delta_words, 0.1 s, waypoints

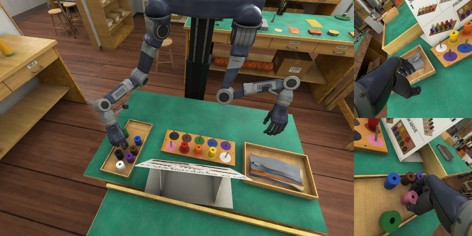R -294 784 467, 0 100 0, 53 -1 -85, 31, tips 15 22 124, 24 67 126, 6 68 126, -10 40 62, -21 40 56. L 469 684 506, -12 99 2, 22 0 98, 47, tips 15 -16 124, 21 -78 125, 4 -78 125, -13 -78 122, -28 -80 109. Base. Camera 836, 0 77 64, 100 0 0

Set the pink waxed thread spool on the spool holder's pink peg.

R right 0 close 15t501510499i499494499m500496498r500500497l500500498 L right 0 tipnear 1 close 1t500500500i500500500r500500500l500500500 B500500500
